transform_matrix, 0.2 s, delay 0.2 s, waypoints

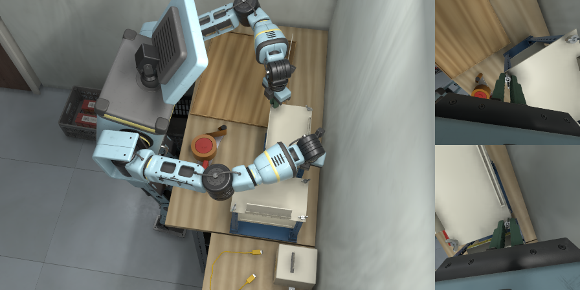R 626 -95 276, 3 23 -97, 100 -8 1, 12. L 477 131 274, 1 0 -100, 73 -68 1, 12. Base. Camera 507 -849 1778, -12 45 -89, 98 22 -2
right matrix: 0.079 0.997 0.026 0.626 0.970 -0.082 0.230 -0.095 0.231 0.007 -0.973 0.276; gripper: 0.012
left matrix: 0.682 0.731 0.009 0.477 0.731 -0.682 -0.001 0.131 0.005 0.008 -1.000 0.274; gripper: 0.012
base: 0.000 0.000 0.000

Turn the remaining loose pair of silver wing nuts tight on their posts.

right matrix: 0.706 0.672 0.223 0.624 0.638 -0.741 0.211 -0.096 0.307 -0.006 -0.952 0.274; gripper: 0.002
left matrix: 0.999 0.036 0.016 0.477 0.036 -0.999 -0.003 0.131 0.016 0.003 -1.000 0.274; gripper: 0.000
